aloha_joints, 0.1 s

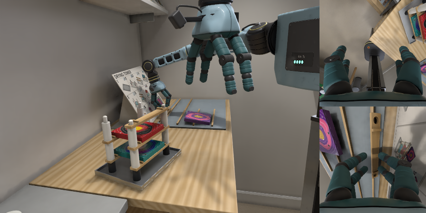R joints 65 85 -83 54 101 -91 8, 306 -647 71, -22 19 -96, 73 -61 -29, 23, tips 18 -20 131, 19 20 131, -19 20 131, -19 -20 131. L joints 108 17 -88 77 -75 100 -29, 497 40 303, 0 0 -100, 0 -100 0, 112, tips 19 66 131, 19 -66 131, -19 -66 131, -19 66 131. Torso joints 711. Base. Camera 762 385 372, -37 -89 -26, -91 40 -6
[1.880, 0.299, -1.543, 1.337, -1.308, 1.752, -0.504, 1.00, 0.019, 0.066, 0.131, 0.019, -0.066, 0.131, -0.019, -0.066, 0.131, -0.019, 0.066, 0.131, 1.137, 1.486, -1.448, 0.949, 1.765, -1.587, 0.132, 0.21, 0.018, -0.020, 0.131, 0.019, 0.020, 0.131, -0.019, 0.020, 0.131, -0.019, -0.020, 0.131, 0.711, 0.000, 0.000, 0.000]

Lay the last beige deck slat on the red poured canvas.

[1.880, 0.299, -1.543, 1.337, -1.308, 1.752, -0.504, 1.00, 0.019, 0.066, 0.131, 0.019, -0.066, 0.131, -0.019, -0.066, 0.131, -0.019, 0.066, 0.131, 1.132, 1.478, -1.451, 0.940, 1.768, -1.580, 0.129, 0.21, 0.018, -0.020, 0.131, 0.019, 0.020, 0.131, -0.019, 0.020, 0.131, -0.019, -0.020, 0.131, 0.711, 0.000, 0.000, 0.000]
